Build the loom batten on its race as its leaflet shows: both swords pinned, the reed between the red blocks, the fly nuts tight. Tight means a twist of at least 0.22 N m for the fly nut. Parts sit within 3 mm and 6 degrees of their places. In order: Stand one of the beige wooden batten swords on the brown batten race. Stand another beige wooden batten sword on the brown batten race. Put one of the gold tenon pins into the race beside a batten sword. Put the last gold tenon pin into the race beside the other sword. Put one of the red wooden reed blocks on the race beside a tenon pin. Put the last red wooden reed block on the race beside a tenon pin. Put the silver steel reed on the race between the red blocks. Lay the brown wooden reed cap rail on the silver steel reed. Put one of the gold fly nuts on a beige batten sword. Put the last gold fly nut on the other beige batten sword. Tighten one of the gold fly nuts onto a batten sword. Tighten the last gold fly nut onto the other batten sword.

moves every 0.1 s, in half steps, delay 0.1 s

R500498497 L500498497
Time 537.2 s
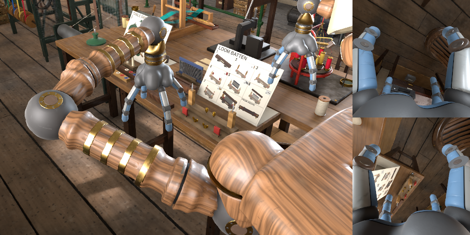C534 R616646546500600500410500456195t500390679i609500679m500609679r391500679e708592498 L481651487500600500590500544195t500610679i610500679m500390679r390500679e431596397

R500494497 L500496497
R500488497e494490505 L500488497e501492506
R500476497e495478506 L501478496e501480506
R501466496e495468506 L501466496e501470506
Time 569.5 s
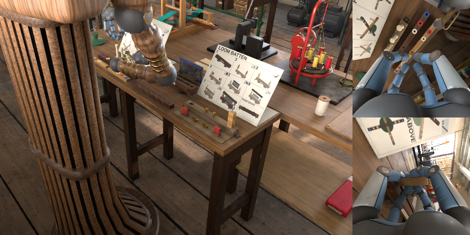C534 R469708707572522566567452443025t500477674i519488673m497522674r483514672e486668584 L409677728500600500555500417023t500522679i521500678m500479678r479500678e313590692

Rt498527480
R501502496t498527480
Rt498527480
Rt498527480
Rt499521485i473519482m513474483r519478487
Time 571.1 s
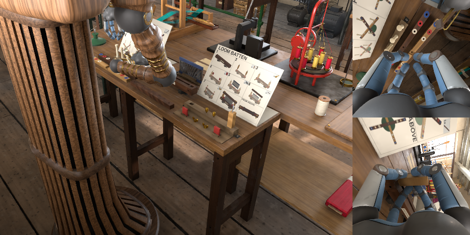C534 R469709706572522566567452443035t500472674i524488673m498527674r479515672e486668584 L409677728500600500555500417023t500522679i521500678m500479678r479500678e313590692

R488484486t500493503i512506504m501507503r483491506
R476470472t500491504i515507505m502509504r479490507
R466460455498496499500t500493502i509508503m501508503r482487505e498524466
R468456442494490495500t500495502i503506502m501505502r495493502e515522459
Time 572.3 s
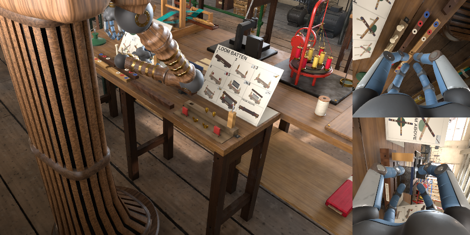C534 R469693683549533581572433484057t500461679i538500679m500538678r461500679e519664566 L409677728500600500555500417023t500522679i521500678m500479678r479500678e313590692

R545468436469458485500e621406460
R545472439467458483500e617392462
R547478440466458482500e604390457
R547482440466458485500e587404440
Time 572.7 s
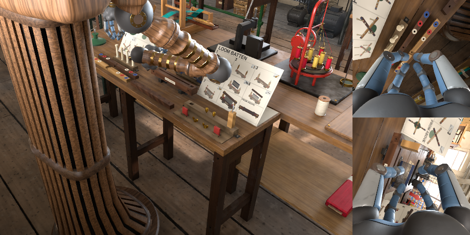C534 R477687670528547584563425521057t500461679i539500679m500538678r461500679e546645557 L409677728500600500555500417023t500522679i521500678m500479678r479500678e312590692

R547484440466458485500e572418426
R547484440467458483500e561420428
R546484442467458483500e556412437
R547486443466458485500e549404447
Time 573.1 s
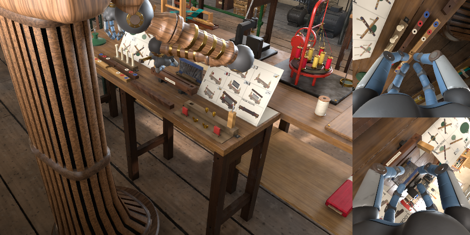C534 R486684658510564576541428556057t500461679i539500679m500538678r461500679e562627542 L409677728500600500555500417023t500522679i521500678m500479678r479500678e312590692

R546486444468458486500e542400456
R546486444468456486500e533400465
R546486444466456485500e528400476
R546486444466458485500e521406485
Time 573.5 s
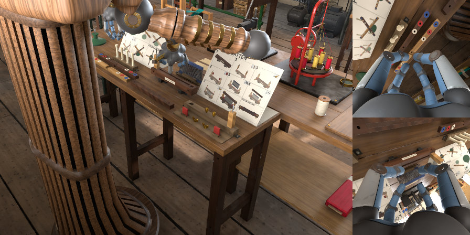C534 R497682644495582557507443582057t500461679i539500679m500538678r461500679e572602530 L409677728500600500555500417023t500522679i521500678m500479678r479500678e312590692

R544486443467458483500e516392502
R543486445467458483500
R545486446466458485500
R545486446466458485500
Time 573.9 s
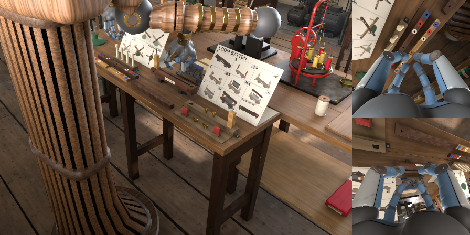C534 R506680631492594534473465590057t500461679i539500679m500538678r461500679e574578531 L409677728500600500555500417023t500522679i521500678m500479678r479500678e312590692

R543486445467458483500t500501500i499500500
R550486440469458485500t500506500i495500500m500496500r505500500e488416523
R558488428468460486500e488426513
R573492417476470489500t500505500i494500500m500496500r505500500e492444477
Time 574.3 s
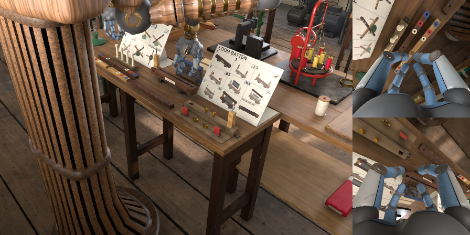C534 R514678620495599513446486583054t500463679i538500679m500537678r462500679e573563534 L409677728500600500555500417023t500522679i521500678m500479678r479500678e312590692

R586498407486482492500i498500500m500499500r501500500e499462427
R593502397t500507497i491500496m500492497r509500497e498474394
R594502396t500500499i498500500m500498500r502500500e493478385
R596502397498500499500t500498501e487480386
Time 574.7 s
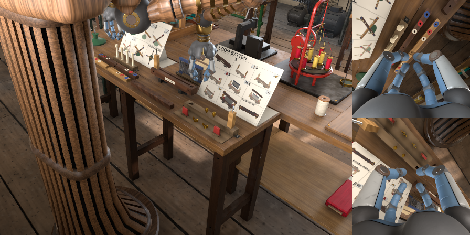C534 R534678598500600501434499575039t500471678i530500677m500531677r470500678e572552512 L409677728500600500555500417023t500522679i521500678m500479678r479500678e312590692

R594506400e481484394
R593512404t500499501e478490402
R590524405e478510405
R575542419e486552411
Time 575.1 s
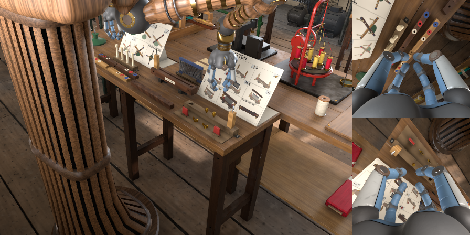C534 R553679579500600500434499575044t500468679i531500679m500532678r468500679e568549494 L409677728500600500555500417023t500522679i521500678m500479678r479500678e312590692

R554562440e497574443
R529564467
R510550490
R498530499
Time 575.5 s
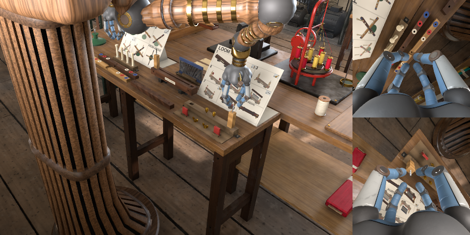C534 R565691566499600500434499575044t500468679i531500679m500532678r468500679e566561480 L409677728500600500555500417023t500522679i521500678m500479678r479500678e312590692

R497514500
R496504499
R497500498
hold
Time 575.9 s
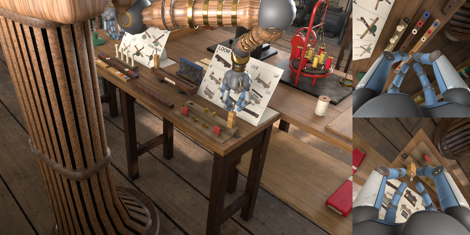C534 R565696566500600500434500575044t500468679i531500679m500532678r468500679e567565480 L409677728500600500555500417023t500522679i521500678m500479678r479500678e312590692

hold
hold
hold
hold
R496498499
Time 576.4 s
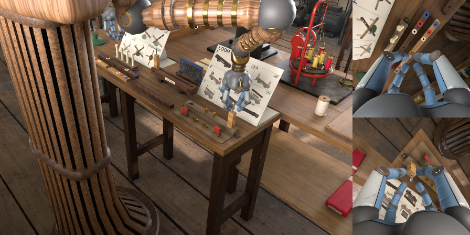C534 R565696566500600500434500575044t500468679i531500679m500532678r468500679e567565480 L409677728500600500555500417023t500522679i521500678m500479678r479500678e312590692

hold
R497500500
hold
hold
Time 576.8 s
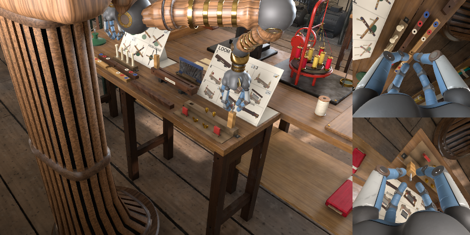C534 R565696566500600500434500575044t500468679i531500679m500532678r468500679e567565480 L409677728500600500555500417023t500522679i521500678m500479678r479500678e312590692

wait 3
R500518497
R501540498
R500558500502498501500e510546517
R498566499
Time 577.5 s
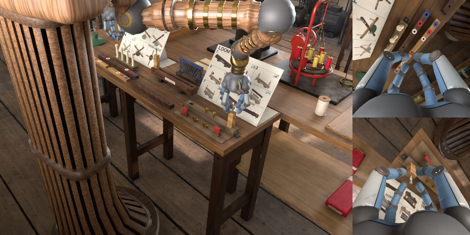C534 R565700566500600500434500575044t500468679i531500679m500532678r468500679e568569481 L409677728500600500555500417023t500522679i521500678m500479678r479500678e312590692

R498562499
R498552499
R498538499
R500524497
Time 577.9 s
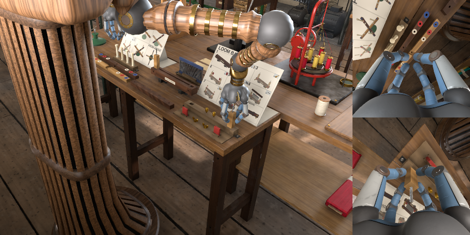C534 R565715566499600501433499574044t500468679i531500679m500532678r468500679e569580483 L409677728500600500555500417023t500522679i521500678m500479678r479500678e312590692

R497512498
R498504499t500504500i497500500m500498501r502500501
R498502499t500509500i491500500m500493501r508500501
R498500499t500513500i487500500m500488500r512500500
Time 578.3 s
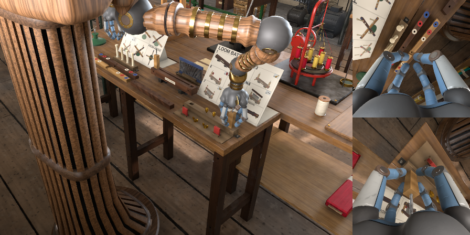C534 R565717566499600501433499574041t500471679i530500679m500531679r469500679e569582484 L409677728500600500555500417023t500522679i521500678m500479678r479500678e312590692

Rt500512499i487500499m500487499r514500499
Rt500506499i493500499m500493499r507500499
Rt500503499i498500499m500497499r502500499
Rt500513492i484500490m499481489r517500489
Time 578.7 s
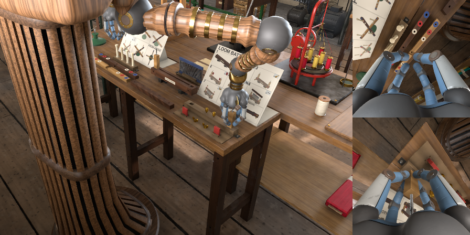C534 R565718566500600501433499574024t500480680i520500680m500523681r479500680e569582484 L409677728500600500555500417023t500522679i521500678m500479678r479500678e312590692

Rt500523486i470500480m499468479r531500480
Rt500526483i466500476m499463474r535500476
Rt500528481i463500473m499460471r538500472
Rt500529481i463500472m499459470r539500472
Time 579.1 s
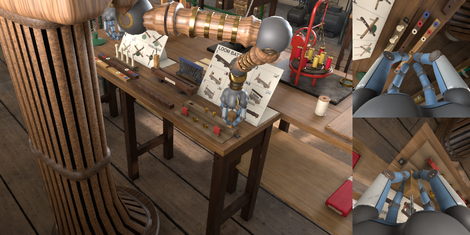C534 R565718566500600501433499574021t500482679i517500678m500522679r481500678e569582484 L409677728500600500555500417023t500522679i521500678m500479678r479500678e312590692

Rt500529480i462500471m499458469r539500470
Rm499458468r540500470
R498496499
R498486499
R498474499t500530480i461500471m499457468
R498458499i461500470e500466503
R500444497m499457467e499456502
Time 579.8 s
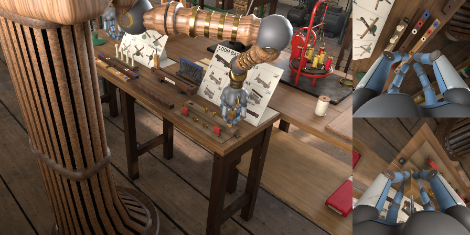C534 R565715566500600501433499574021t500482679i517500678m500522679r481500678e569580483 L409677728500600500555500417023t500522679i521500678m500479678r479500678e312590692

R498432499m499457468e497448498
R497426500e495444496
R495434506
R487450521t500529480i462500471
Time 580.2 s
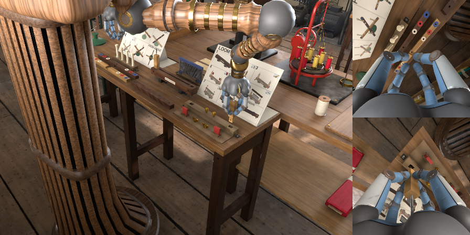C534 R565699566500600501433499574021t500482679i517500678m500522679r481500678e568566481 L409677728500600500555500417023t500522679i521500678m500479678r479500678e312590692

R472468551
R459482579
R449494599e528520603
R445500608e527524612
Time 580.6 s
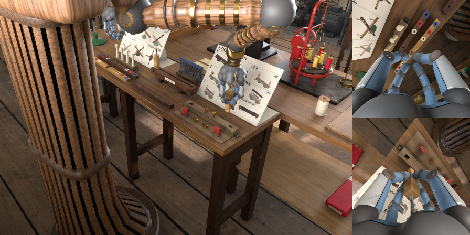C534 R560693577500600501433499574021t500482679i517500678m500522679r481500678e570566489 L409677728500600500555500417023t500522679i521500678m500479678r479500678e312590692

R443500612e521532617
R440500608e514530619
R440500608e508530618
R442500609e501532617
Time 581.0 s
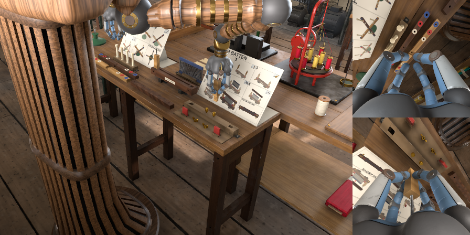C534 R548694601500600500433500574021t500482679i517500678m500522679r481500678e575571514 L409677728500600500555500417023t500522679i521500678m500479678r479500678e312590692

R444500610e493528621
R444500610e485526621
R442504609e479530616
R444510603e473534611
